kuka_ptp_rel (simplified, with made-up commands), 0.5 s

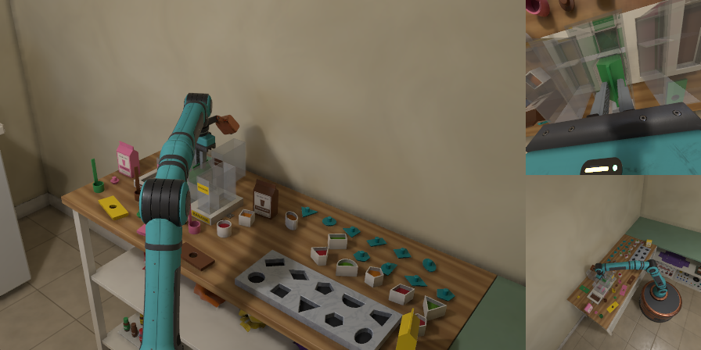R joints -56 20 71 0 89 35, 504 662 143, -1 0 -100, -35 94 0, 16. Base. Camera -208 -942 1103, 45 74 -50, 86 -51 2

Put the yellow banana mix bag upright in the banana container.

PTP_REL {A1 0.75, A2 -0.50, A3 -5.60, A4 0.01, A5 6.11, A6 -0.97}
